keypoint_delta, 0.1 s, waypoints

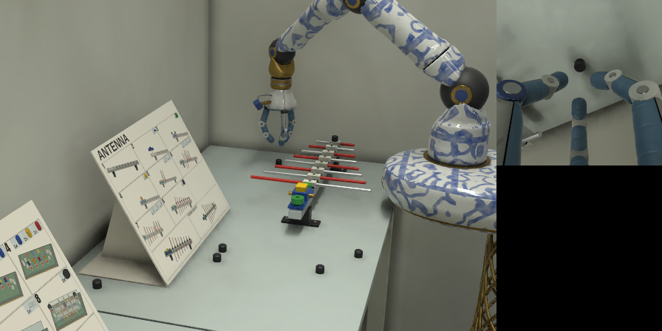R 101 635 2071, 0 100 0, -23 0 97, 28, tips 0 -22 146, 19 11 146, -19 11 147. Base. Camera 713, 1 33 94, 100 -2 0

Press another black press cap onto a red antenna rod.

R500553502499500505501500497t500500500i500500500m499500499 B500500500
